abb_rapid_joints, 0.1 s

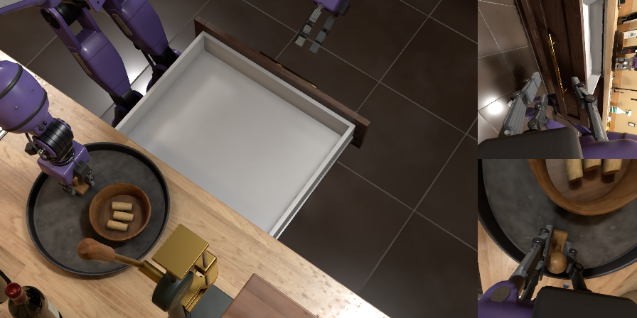R joints 47 131 -68 123 111 -39 -1, 307 -510 180, 0 0 -100, 9 -100 0, 29. L joints 31 52 -3 89 -75 83 -173, 503 226 91, 0 -82 -57, 0 -57 82, 60. Torso joints 454. Camera 1054 -866 1887, -24 34 -91, 81 59 1
T_ROB_R: MoveAbsJ [46.7,131.5,-67.9,123.0,111.2,-39.1,-0.9], vmax, fine, tool0;
T_ROB_R: g_MoveTo 28.9;
T_ROB_L: MoveAbsJ [30.9,51.6,-3.4,89.1,-75.4,82.9,-172.5], vmax, fine, tool0;
T_ROB_L: g_MoveTo 59.7;
Set_torso [453.7];

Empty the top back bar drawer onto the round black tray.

T_ROB_R: MoveAbsJ [46.5,131.4,-68.0,123.1,111.0,-38.9,-0.8], vmax, fine, tool0;
T_ROB_R: g_MoveTo 56.1;
